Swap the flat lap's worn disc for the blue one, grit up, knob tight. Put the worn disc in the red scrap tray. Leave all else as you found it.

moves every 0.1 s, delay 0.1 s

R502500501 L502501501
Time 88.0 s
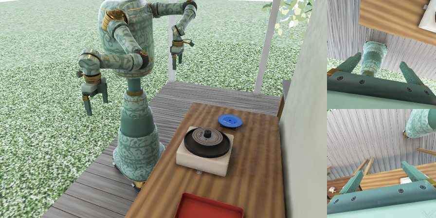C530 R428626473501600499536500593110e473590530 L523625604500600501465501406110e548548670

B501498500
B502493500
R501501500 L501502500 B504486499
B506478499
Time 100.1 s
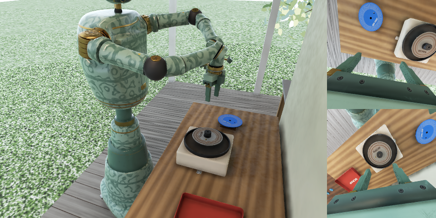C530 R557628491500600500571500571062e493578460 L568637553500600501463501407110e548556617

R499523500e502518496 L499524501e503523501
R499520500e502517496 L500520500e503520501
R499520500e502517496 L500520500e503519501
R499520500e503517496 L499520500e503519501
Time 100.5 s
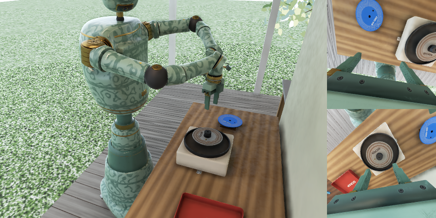C530 R557637491500600500571500571062e493586458 L568646554500600501463501407110e549566618

R500521500e503517496 L499521500e503520501
R500522500e503517496 L500521500e503521501
R500520500e503516496 L500519500e503519501
R499519500e503516496 L500519500e504519501
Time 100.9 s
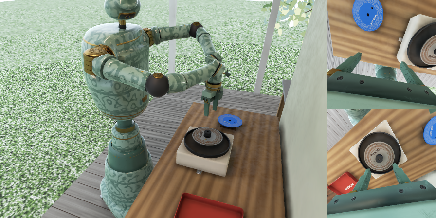C530 R557646491500600500571500571062e494594456 L568655553500600501463501407110e551574618

R499519500e503515495 L500519500e504519501
R499522500e503516495 L499522500e504521501
R499519500e503514495 L499520500e504519501
R499517500e504513495 L499518500e504518501
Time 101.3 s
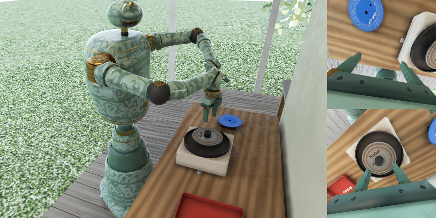C530 R557654491500600500571500571062e495600454 L568663553500600501463501407110e552583619

R499518501e504513495 L499517501e504519502
R500515501e504511495 L500515501e504518503
R500509500e503504496 L500509500e503512502
R499503500e502498498
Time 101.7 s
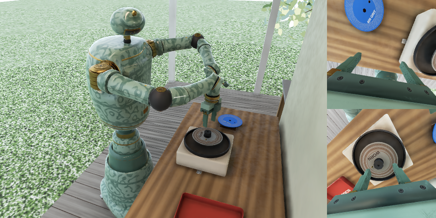C530 R557660491500600500571500571062e497605452 L568669554500600501463501407110e554590620

hold
hold
hold
hold
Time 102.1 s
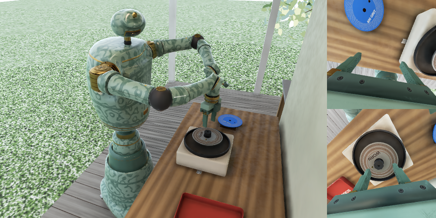C530 R557660491500600500571500571062e497604452 L567669553500600501463501407110e554590620

R497511496500500500494
R495520493
R496526493
R498528495500501500500
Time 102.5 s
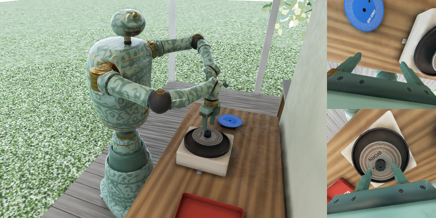C530 R556667489500600500571500571056e496608450 L567669553500600501463501407110e554591620

R499524498
R499516500
R499508500
R499504500
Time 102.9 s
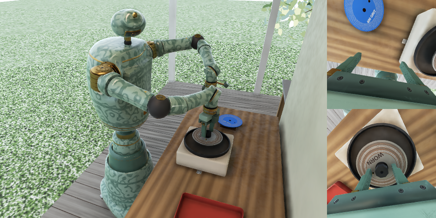C530 R556674488500600500571500570056e495612450 L567669553500600501463501407110e554591620

hold
R500501500500500500460
R500500500500500500460
R500500500500500500462
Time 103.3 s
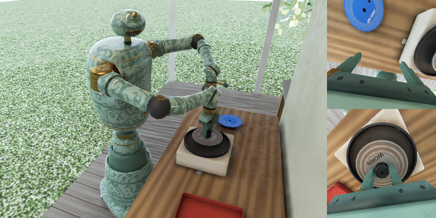C530 R556674488500600500571500570033e495612450 L568669554500600501463501407110e554591620

hold
R499500500500496500500
R499500500500477500500
R499500500500457499500
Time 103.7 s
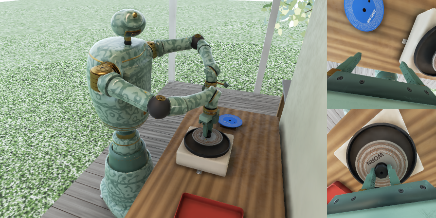C530 R556674488500600500560500580032e495613451 L568669553500600501463501407110e554591620

R500500500500448499500
R500500500500446499500
R500500500500445499500
R500500500500445499500
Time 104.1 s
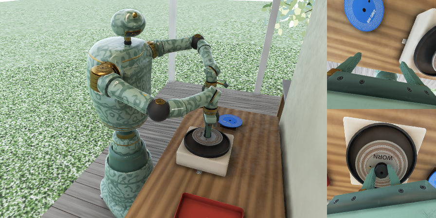C530 R556674488499600500485500599032e495617451 L568669553500600501463501407110e554591620

R500499501501445499500
R500499501501444499500
R500499501501445499500
R500499501501445499500
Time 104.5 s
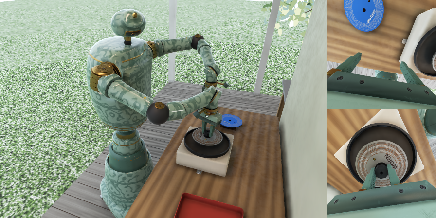C530 R556674488499600499418500557032e494621452 L568669553500600501463501407110e554591620

R500499502501445499500
R499499502501445499500
R499499502501445499500
R499499502502445499500e497512503
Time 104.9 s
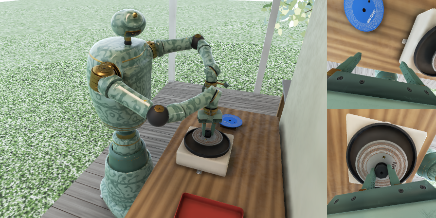C530 R556674488499600498403499478032e494624453 L568669553500600501463501407110e554591620

R499499502502445499500
R499499501501445499500
R498499501501445499500
R498499501501445499500
